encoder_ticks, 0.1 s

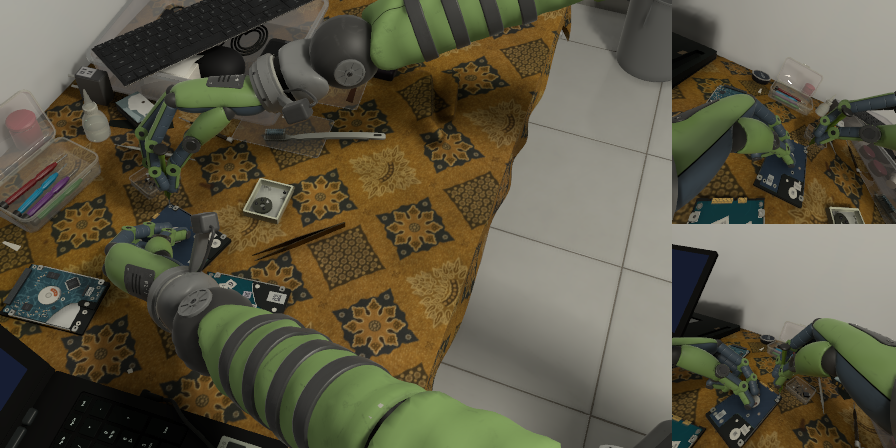R joints 2 69 24 55 -42 3 21, 933 15 802, 32 46 -83, 90 14 42, 0, tips 15 37 146, 24 47 144, 5 52 144. L joints 10 67 21 62 52 5 -32, 914 59 759, 23 -79 -57, -95 -30 4, 0, tips 15 -32 146, 21 -51 144, 0 -33 81. Torso joints 313. Camera 531 488 1453, 24 -58 -78, -92 -38 0
2067,2831,2317,2679,1566,2079,2284,0,15,37,146,24,47,144,5,52,144,2164,2812,2282,2759,2643,2107,1679,0,15,-32,146,21,-51,144,0,-33,81,313

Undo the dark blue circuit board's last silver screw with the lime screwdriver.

2173,2933,2623,2593,1502,2235,2039,0,14,55,143,22,40,141,6,36,136,2165,2815,2285,2758,2642,2105,1676,0,12,-31,145,21,-50,144,0,-34,81,312
